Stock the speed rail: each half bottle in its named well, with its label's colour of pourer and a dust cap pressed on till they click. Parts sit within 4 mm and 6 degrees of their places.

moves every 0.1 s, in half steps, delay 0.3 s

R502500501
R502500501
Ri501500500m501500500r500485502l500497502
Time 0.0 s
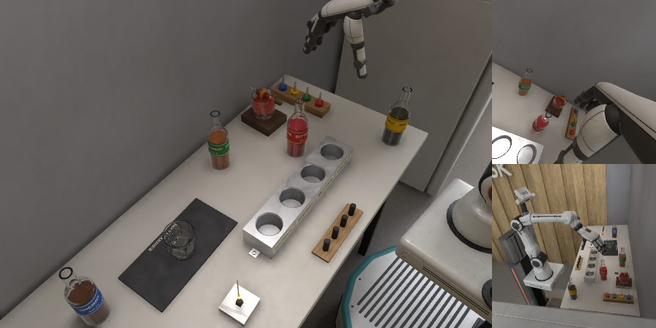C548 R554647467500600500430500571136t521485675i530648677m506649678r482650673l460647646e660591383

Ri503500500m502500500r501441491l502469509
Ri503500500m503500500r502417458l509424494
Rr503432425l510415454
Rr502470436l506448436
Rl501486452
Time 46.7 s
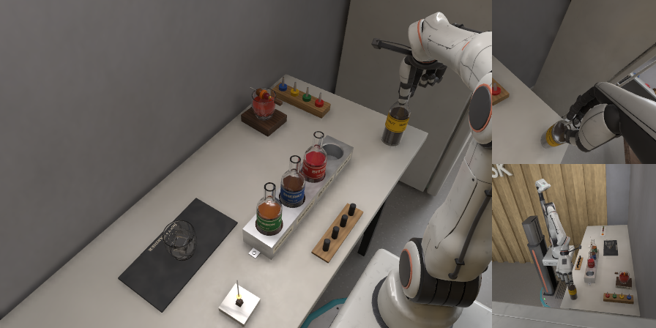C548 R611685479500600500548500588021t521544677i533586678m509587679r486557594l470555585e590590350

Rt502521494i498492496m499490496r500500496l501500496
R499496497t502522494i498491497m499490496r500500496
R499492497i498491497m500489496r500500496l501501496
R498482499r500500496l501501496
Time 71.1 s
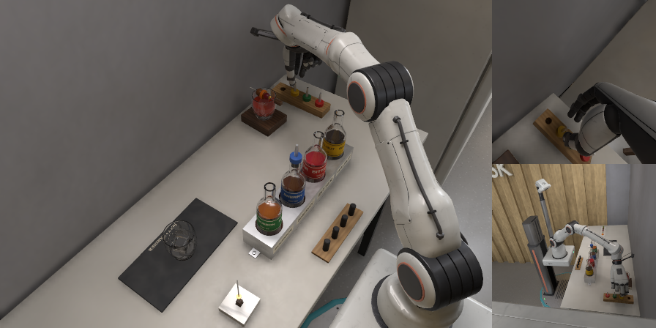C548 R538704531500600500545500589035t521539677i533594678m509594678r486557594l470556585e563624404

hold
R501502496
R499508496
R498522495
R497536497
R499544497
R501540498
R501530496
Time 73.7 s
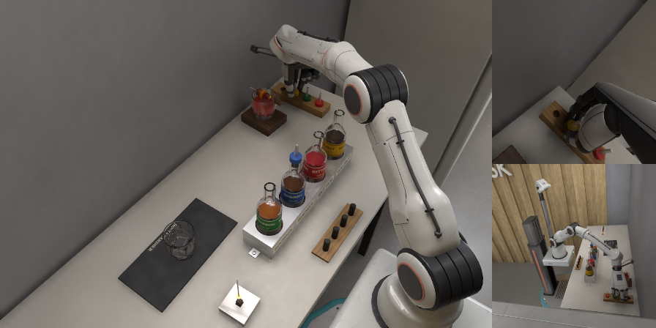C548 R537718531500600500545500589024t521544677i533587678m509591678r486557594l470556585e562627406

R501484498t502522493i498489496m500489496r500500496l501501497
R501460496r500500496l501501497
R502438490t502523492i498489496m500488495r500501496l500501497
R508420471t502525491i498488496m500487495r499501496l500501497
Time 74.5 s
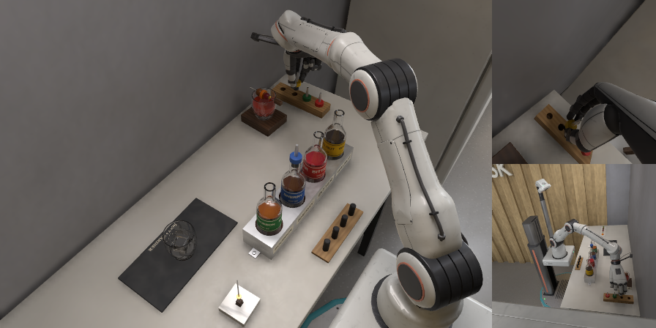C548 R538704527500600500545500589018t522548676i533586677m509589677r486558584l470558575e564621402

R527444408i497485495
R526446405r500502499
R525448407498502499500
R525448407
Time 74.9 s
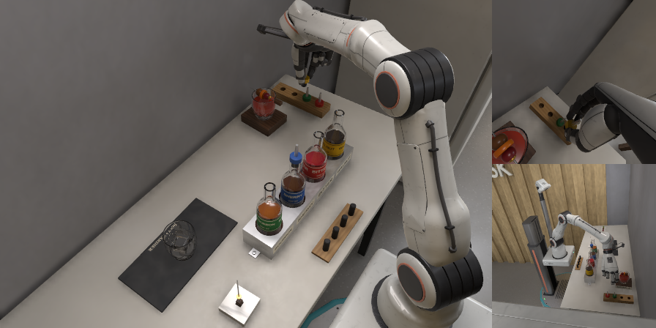C548 R543690509500600501545499589018t522548676i534586677m509589677r486559580l469560572e569606386

R525448407
R526446405
R528448406
R527448408
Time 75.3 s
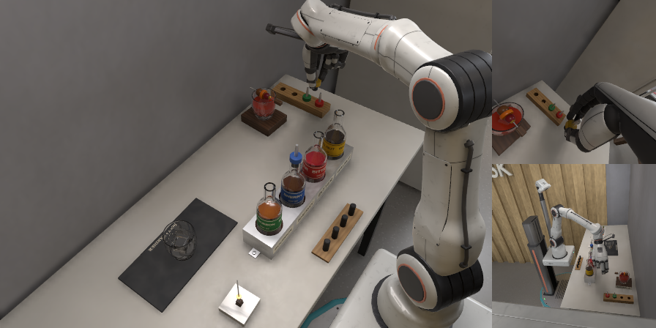C548 R548680492500600502546498589018t522548676i533586677m509589677r486560579l469560572e576595366

R525450409
R523456415496502501500
R522466423
R517484440
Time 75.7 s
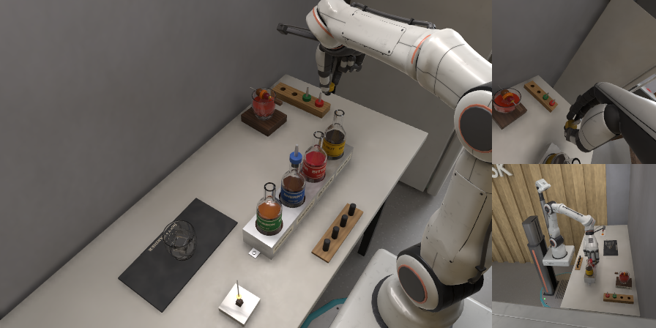C548 R554667469500600502546498589018t522548676i533586677m509589677r486560579l469560572e585589346

R511498457
R506508477
R503508492
R501504498
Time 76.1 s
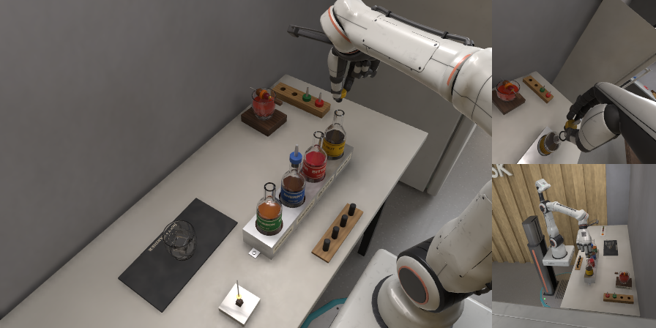C548 R558662454499600502547499588018t522548676i533586677m509589677r486560579l469560572e592589331

hold
R500500500498500499500
R500500500
hold
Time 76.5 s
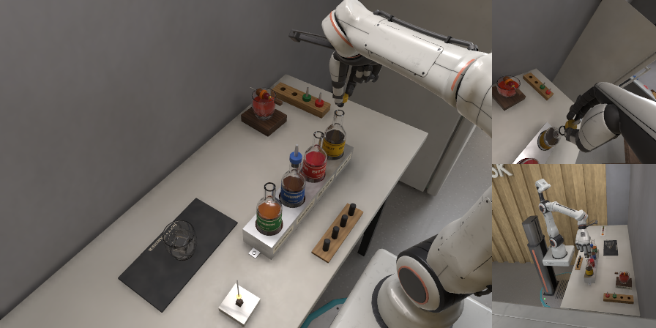C548 R559663452499600500547500588018t522548676i533586677m509589677r486560579l469560572e593590329

hold
hold
Rt502530489
R502500501
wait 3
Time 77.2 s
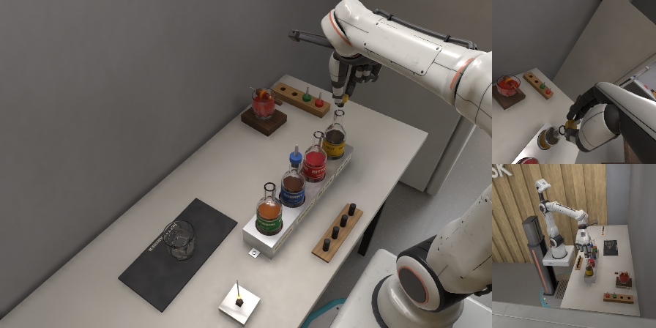C548 R559663452500600500547500588018t522548676i533586677m509589677r486560579l469560572e593590329

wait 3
R500504500503500499500
R500512500
R499524497503500499500
R499534497503500497500
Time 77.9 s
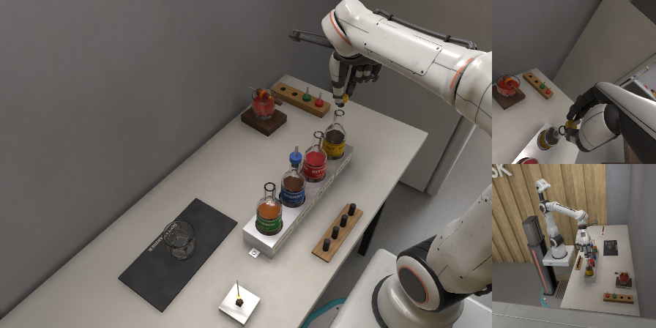C548 R559663452500600500547500588018t522548676i533586677m509589677r486560579l469560572e593590329

R501538498
R502538501
R502538501
R500534500
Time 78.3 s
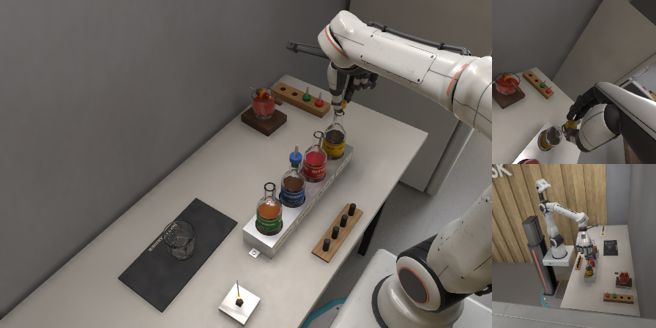C548 R559669452502600502547497588018t522548676i533586677m509589677r486560579l469560572e593590329

R501534498
R501542498t504532488i498486495m499485494
R501544498
R503546499
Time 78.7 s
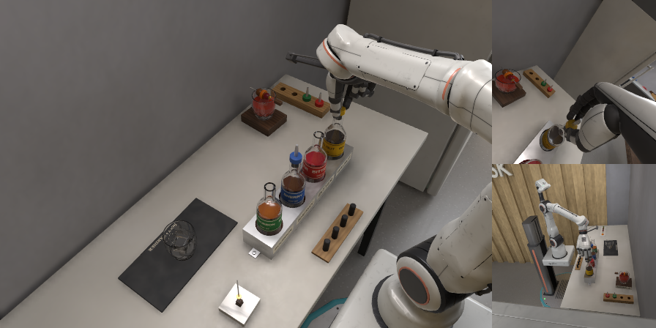C548 R559675453502600503547496588018t521548676i533586677m509589677r486560579l469560572e592589330

R503544499
hold
R503540499
R503534499
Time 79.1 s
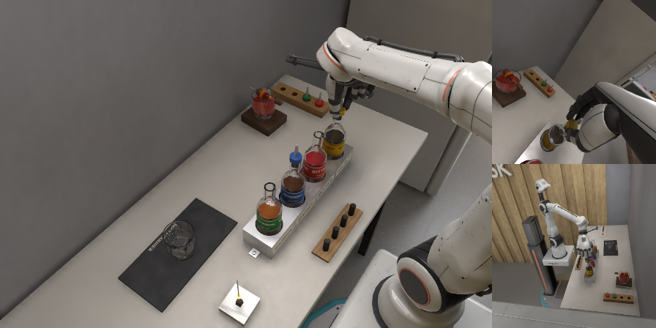C548 R559675453501600504546496589017t521549676i534585677m508589676r486560579l469560572e592589330

R503524499
R503512499
R503500499
R503492499
R502490501
R500488500
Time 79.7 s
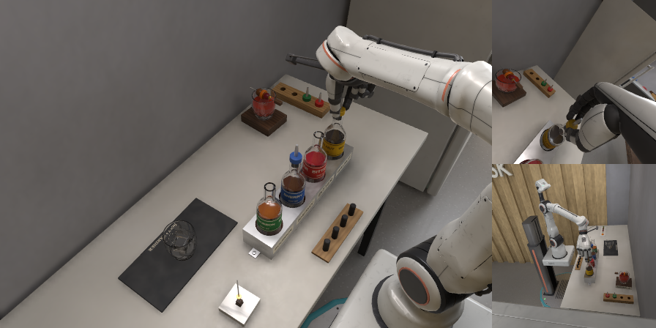C548 R559675453502600503547497588017t522549676i534585677m508589676r486560579l469560572e592590330

R500490500
hold
hold
hold
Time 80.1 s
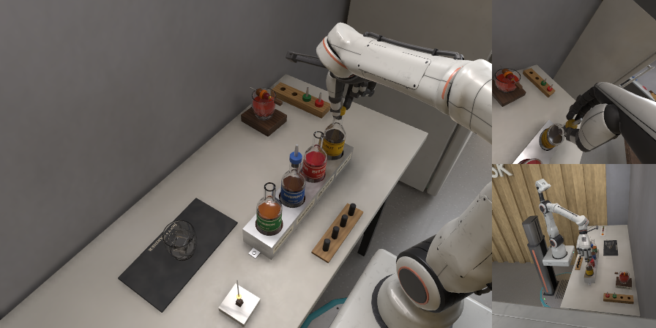C548 R559674453502600502547497588017t522549676i534586677m508589677r486560579l469560572e592590330

R501500498
R501506498
R500506500
R500502500
hold
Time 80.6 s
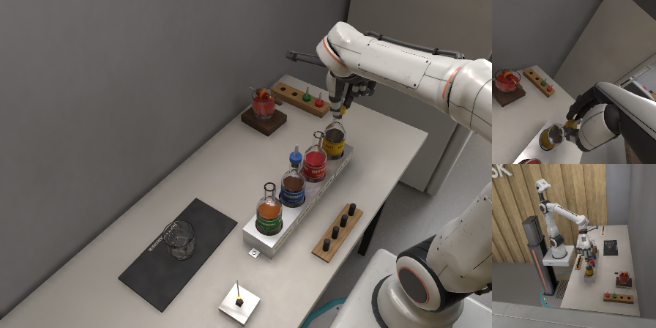C548 R559674452502600502547497588017t522549676i534586677m508589677r486560579l469560572e592590330

Rt502531488
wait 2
Rt501516495i498493498m500492497
R500500500t501500500i500499500m500499500
Rt500499500i500501500m500501500
Rt500499500i500502500m500502500
Rt500499500i500502500m500503500
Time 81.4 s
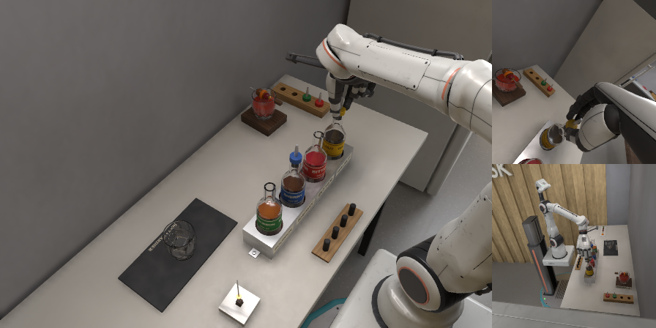C548 R559675452502600502547497588018t522548676i534586677m508589677r486560579l469560572e592589330

R503498499t500498500i500503500m500503500
R503494499t499493500i500506500m500505500r500500504l501498504
R500486500t499492500m501503500r500498505l500498504
R500466500t499494500m501500501r500497510l501497508
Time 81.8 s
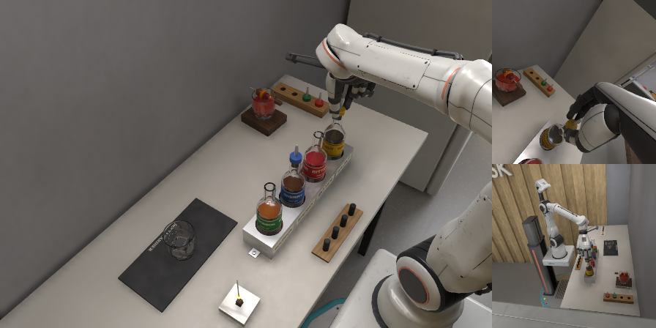C548 R559675452502600502547497588023t522546676i534589678m508592677r486560579l469560572e592589330

R499444502t499498500l500499505
R501430509t500501500i499500500r500500505l500500504
R499430519r500500503l500500502
R500456540r500500503l501500502
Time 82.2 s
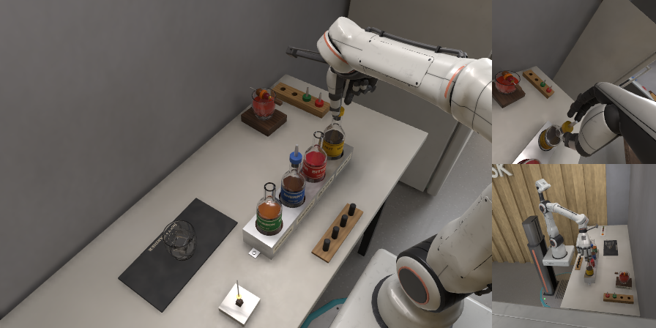C548 R559669452502600502547497588036t521538676i534594678m509595678r486558588l469556579e593590329

R499488561l501500502
R499522578r500500502l501500502
R498544587500502500500
R498560587502504501500l500499501
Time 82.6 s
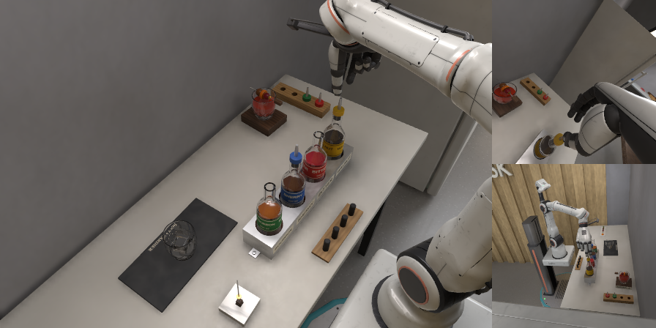C548 R559657457502600502547497588034t521539676i533594678m509594678r486557592l469556582e591589332

R498564582502504501500l500499501
R498566580502504501500
R500568581
R498568580502502501500
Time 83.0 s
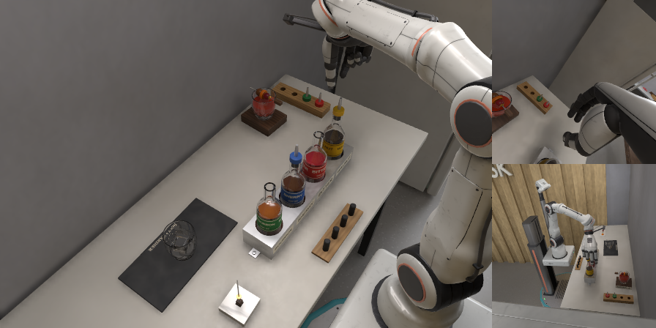C548 R558665475502600501548499588034t521539676i533594678m509594678r486557594l470556584e584590348

R498570580501504503500
R499568578
R500568577504504501500
R499564568504504501500
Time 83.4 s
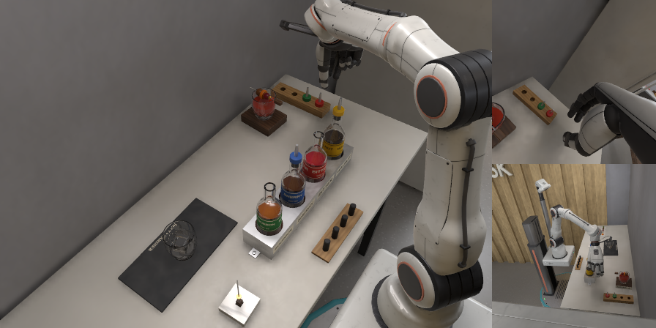C548 R558682495501600499550500587034t521539676i533594678m509594678r486557594l469555584e578595367

R499560555
R499550538
R499538521
R499522508
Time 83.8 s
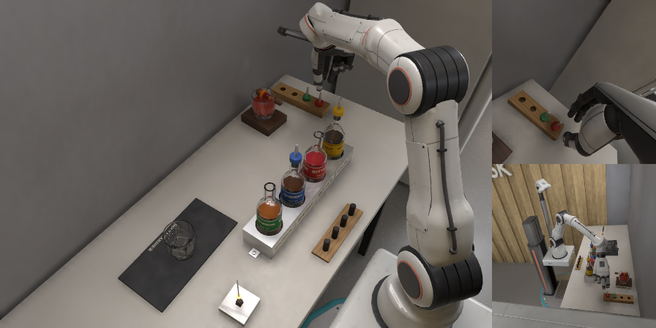C548 R558694510500600498552501585034t521539676i533594678m509594678r486557594l469555584e574604385

R500510500
hold
R501498498
hold
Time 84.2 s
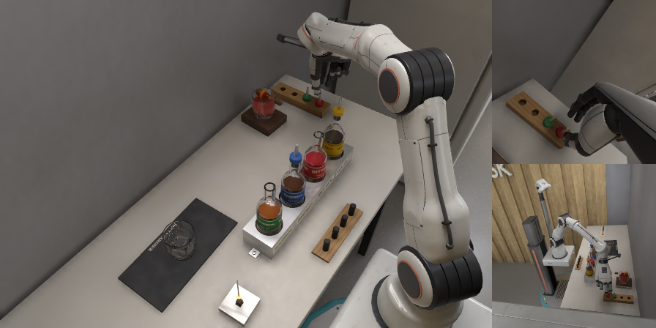C548 R557703516500600499552501585034t521539676i533594678m509594678r486557594l469555584e572609391

hold
hold
hold
R501498496
hold
R499496496
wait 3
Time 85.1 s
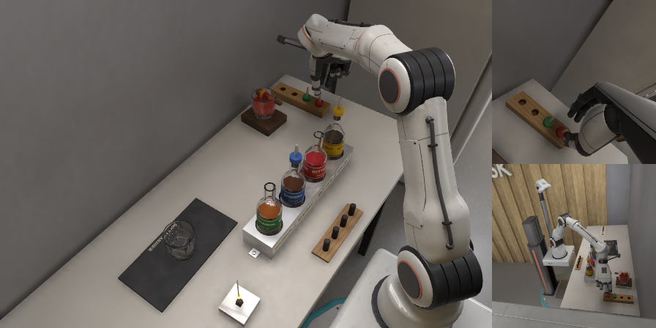C548 R558704516500600500552500585034t521539676i533594678m509594678r486557594l469555584e572608391

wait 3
R501502498
R501510496
R501528496
R501542496
R501548496
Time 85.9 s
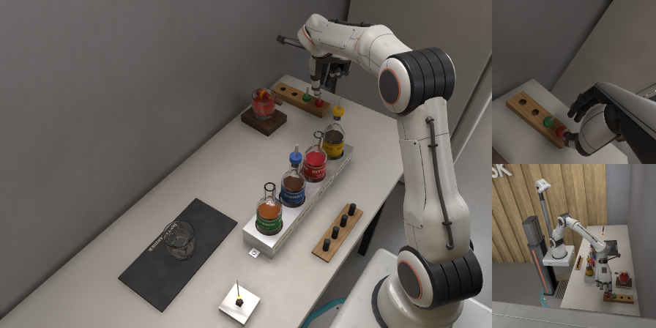C548 R557704516500600500552500585034t521539676i533594678m509594678r486557594l469555584e572608391

R501544496
R501536498
R501524498
R501512498
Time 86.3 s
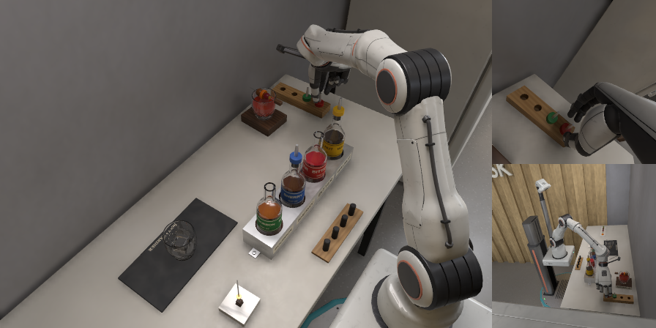C548 R557711516500600500552500585034t521539676i533594678m509594678r486557594l469555584e572610393

R501504498
hold
hold
R499502496t500504500i500497500m500495500
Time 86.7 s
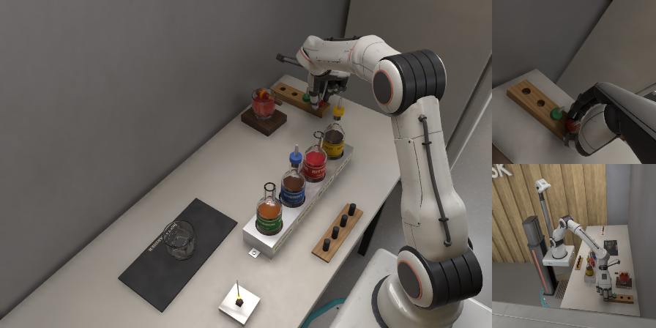C548 R558719516500600500552500585034t521539676i533594678m509594678r486557594l469555584e571612395

hold
Rt500504500i500497500m500495500
Rt500504500i500496500m500495500
Rm500495500
Rt500499500i500496500m501500500
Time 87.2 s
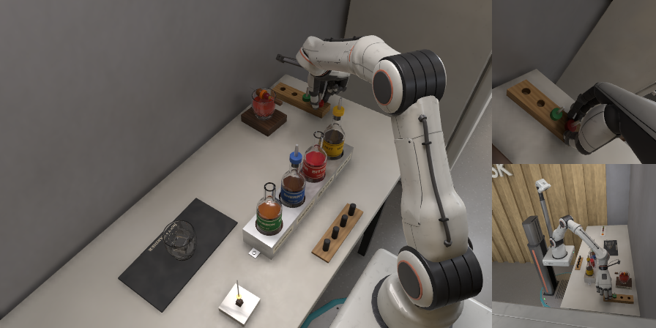C548 R558719516500600501552499585027t522542676i533592678m509589678r486557594l469555584e571612395

Ri500496501m500501500
hold
Ri500495500
Ri500493500
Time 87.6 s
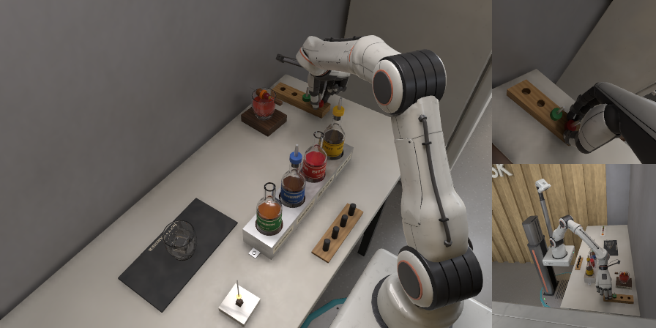C548 R558719516500600500552499585023t522543677i533588678m509587678r486557594l469555584e571612395

R499500496t500507499i500495499m500497499
R499492496t502520494i498491496m500491496r500500496l501501497
R499470496t503532489i497485493m499485493l501501496
R498442493t503526491i497487494m499489495r500500496
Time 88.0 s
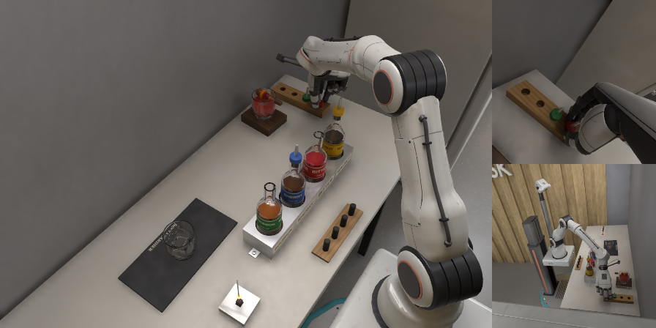C548 R558718516500600501553499585023t521541677i534584679m509588678r486557594l469555584e571612395

R490422479t503524492i498487495r500500496l501501496
R482416462t502522493m500490496r500500496
R473422441t503523493m500489496r500500496l501501497
R467436426t503527491i497485495m500488495r500501496l500501497
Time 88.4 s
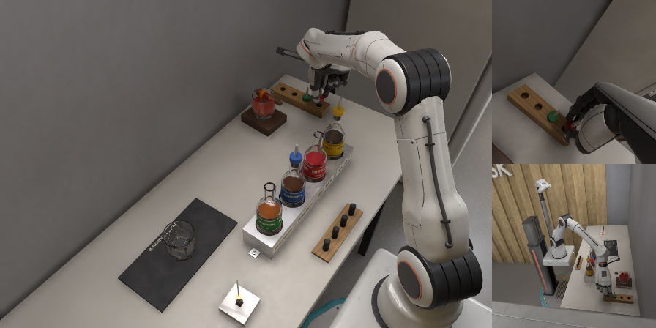C548 R557710515500600500553500585018t521545676i534584678m508586677r486557590l470556580e572610393

R464444419t503530489i496483494m499486494r500501496l500501497
R466448413t504532488m499485493r499501496l500501497
R468450412r499501497l500501497
R472450409i497482493r499501497
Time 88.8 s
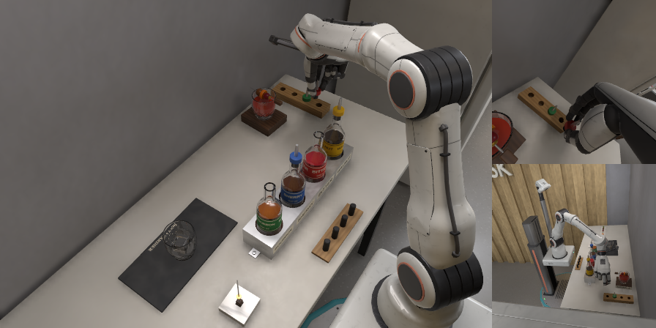C548 R551695502500600501553499585018t521545676i534584678m509586677r486558584l470558576e572601380

R478452409
R482452408r500502499l500500499
R487452408
R491450407
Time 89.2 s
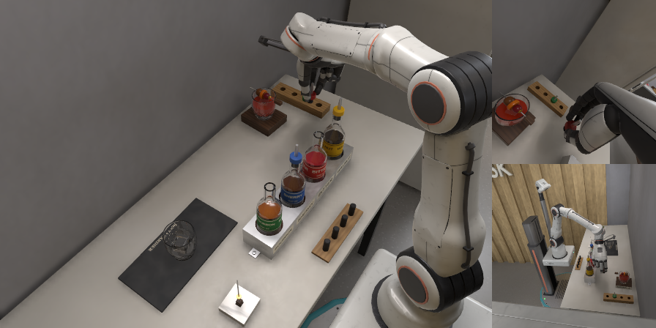C548 R545686485500600502553499585018t521546676i534584678m508586677r486559581l469559573e575594364

R495450409
R497450408
R503452405
R506454407
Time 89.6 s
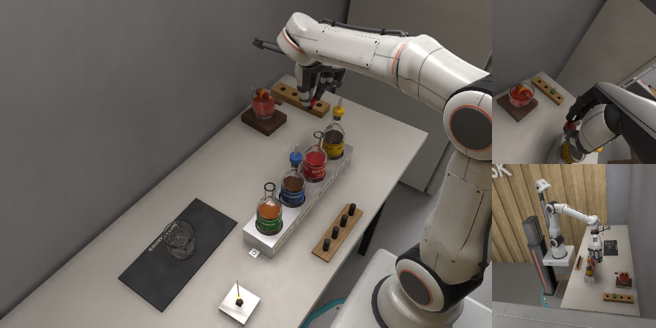C548 R541674463500600502553499585018t521546676i534584678m508586677r486560580l469559572e582590348

R507462415
R508472426
R508490443
R505504462
